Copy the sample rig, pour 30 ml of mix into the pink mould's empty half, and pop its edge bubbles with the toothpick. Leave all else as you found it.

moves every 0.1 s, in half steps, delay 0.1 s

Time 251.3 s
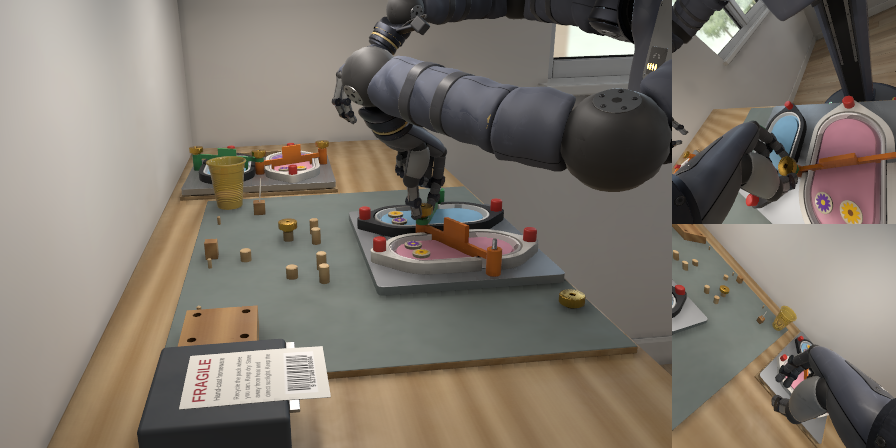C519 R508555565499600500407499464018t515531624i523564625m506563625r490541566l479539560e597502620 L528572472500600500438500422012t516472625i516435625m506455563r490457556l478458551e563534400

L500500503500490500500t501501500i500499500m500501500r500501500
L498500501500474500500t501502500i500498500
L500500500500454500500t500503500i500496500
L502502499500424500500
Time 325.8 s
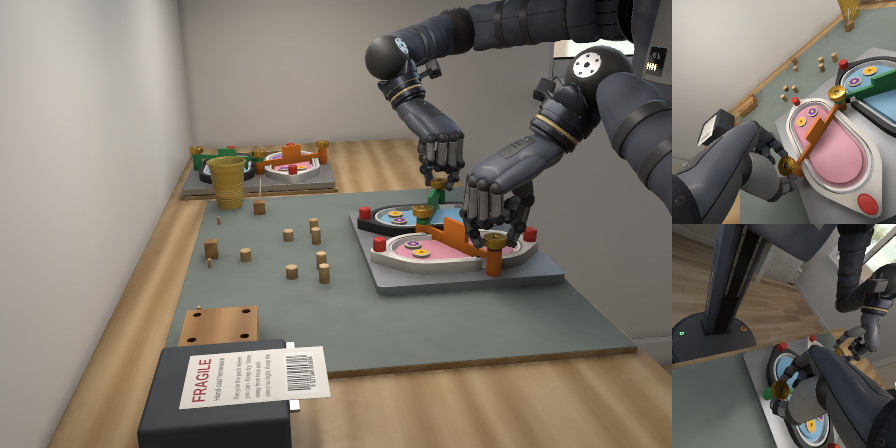C519 R539573508500600500573500431013t515527625i515566626m506544575r490540566l478539560e557518590 L547573440499600501599500517014t515474625i515433625m506457574r490460566l479460559e601563379

R500500500501566502500t500513496m500500497r500500497l501500497e534490545 L503500500497566500500t500495499i500502499
R500500500501594502500t500513497i501488497m500500497r500500497 L503500500499596498500t501489498i501506498m500500498r500500498l500500498
R500498500500600500500t501513497m500500497r500500497l500500498 L503500500500600500500t501486496i502511496m500500497r500500497
R500498500499592498500t502513497m500500497r500500497l500500498 L500498500503592500500t501488497i502512497r500500497l501500497
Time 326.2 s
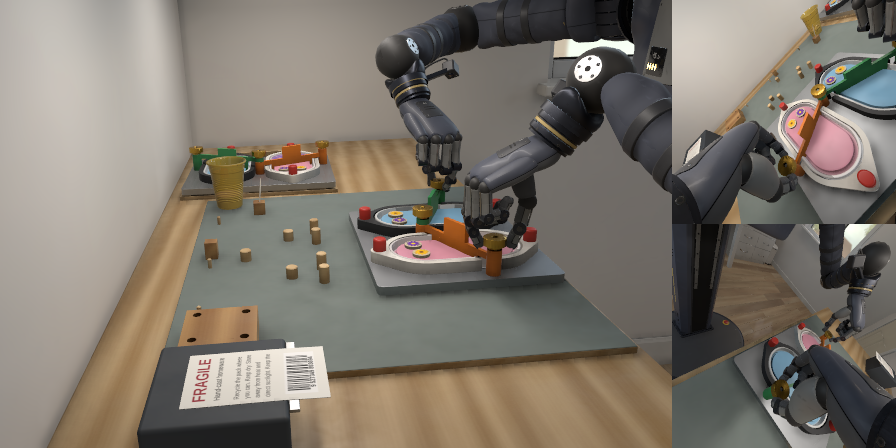C519 R539573508500600501540501408011t515528624i516565625m506544571r490540563l479539557e563516597 L547573440501600499597499477013t515473624i515434625m506456573r490460566l479460559e607556370

R500500500500584500500m500500497r500500497l500500498 L498498501503586500500i502513496m500500497r500500497
R500500500500580500500 L498498501503582500500m500500497r500500497l501499498
R501500502500578500500m500500497r500501497l500501498 L500498500500578500500m500500497r500500497l500500498
R500500500500578500500 L500498500500578500500t501488497m500500497r500500497l500500498
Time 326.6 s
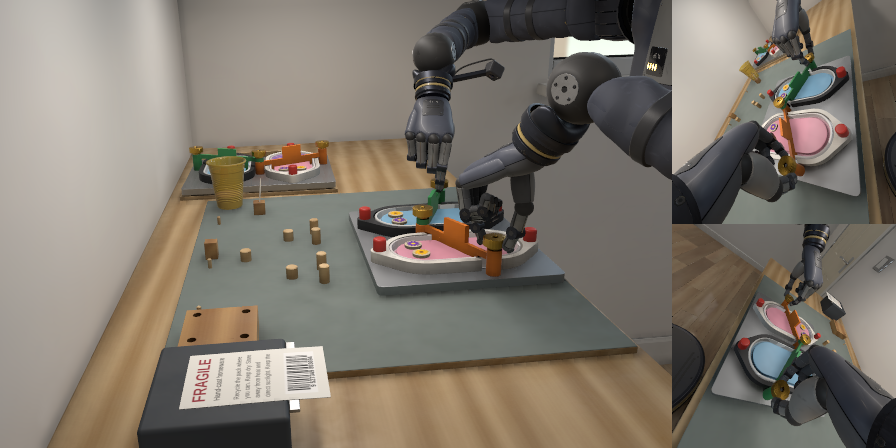C519 R539573508500600501477501403012t515528624i515565625m507544567r490540559l479540554e571514605 L547573440500600500564500423012t515472624i515434625m506456569r490460562l479460556e610547362

R500500500500580500500m500500497l500501498 L501500502500580500500
R500500500500582500500 L501500502502582499500t500488497m500500497r500499497l500499498
R500500500500590500500t503513497m500501498r499501499l500501499 L500498500502588499500
R500500500500602500500 L503498500500600500500m500500497l500499498
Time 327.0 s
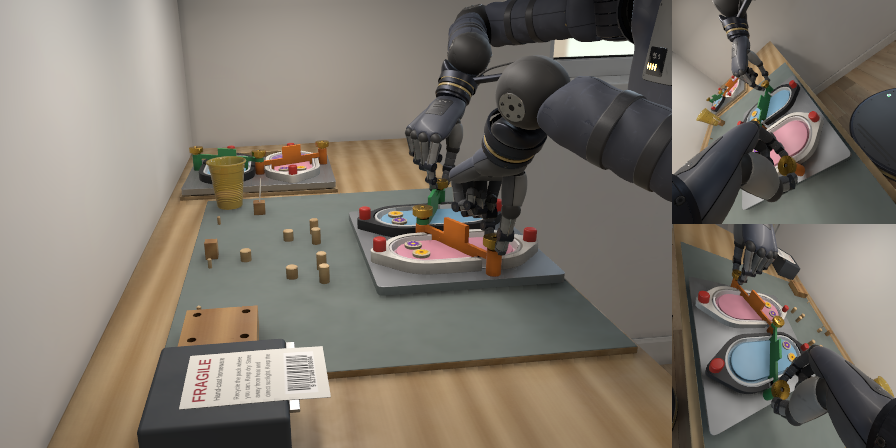C519 R539573508500600500428500431011t514528624i515565625m507544564r490541557l478541552e571517604 L547573440500600500510500401012t516472624i515435625m506456566r490460559l479460553e602546365

R500500500501600502500e436534426 L503498500500598500500
R500500500501582502500r500502499 L500498500500580500500t501487497m500499498r499499499l500499499
R500498500503554500500 L500498500500552500500
R500500500503526500500 L501498502500524500500e482490510
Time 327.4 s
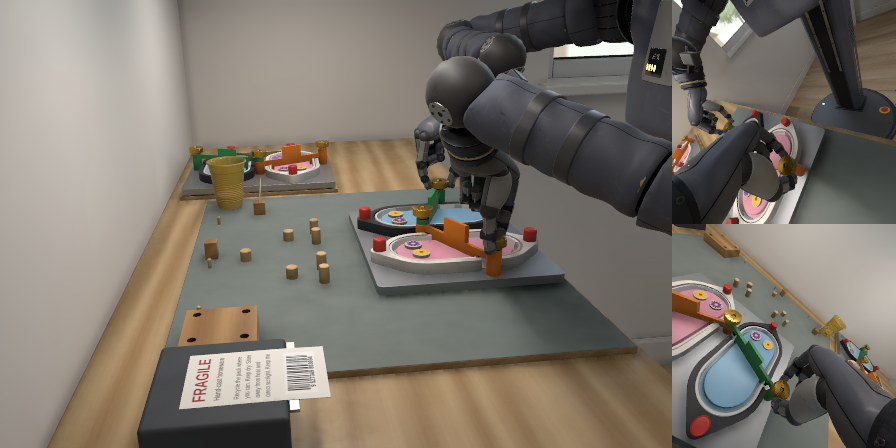C519 R539573508500600499400500492012t514528624i515565625m507545563r490542556l478542551e560524592 L547573440500600500446500416012t515472624i515435625m506456563r490459557l478459551e588546374

R500500500 Li501512497r500498499
hold
hold
R500500500502496499500t502507498i501494498 L500498500500496500500t500493498i501506498
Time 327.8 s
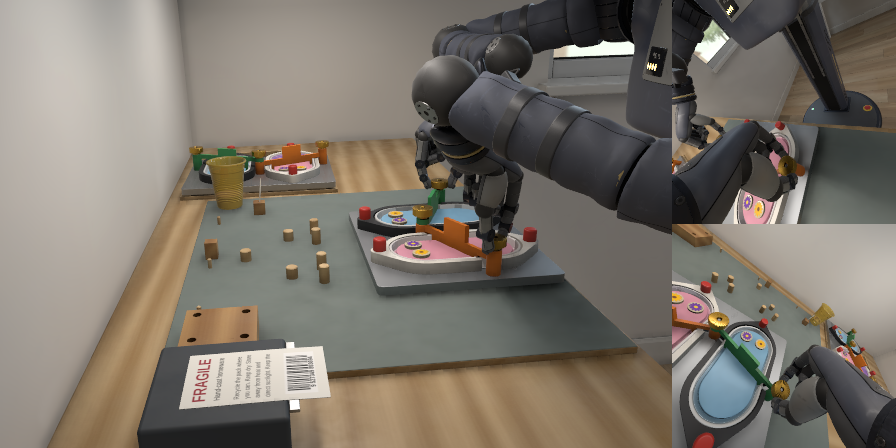C519 R539573508499600500400499503012t514528624i515565625m507545563r490543556l478542551e558526588 L547573440500600500437500422012t516472624i515435625m506455562r490457556l478458551e586544375

R500498500500490500500t500501500i500499500 L502498499500490500500t500499500i500501500r500501500
R500498500500476500500t500499500i500501500 L500500500500476500500t500501500i500499500
R500500500500456500500t500498500i500503500 L501500502500456500500t500503500i500498500
R501502502500428500500t500497500i500504500 L501500502500426500500i500497500
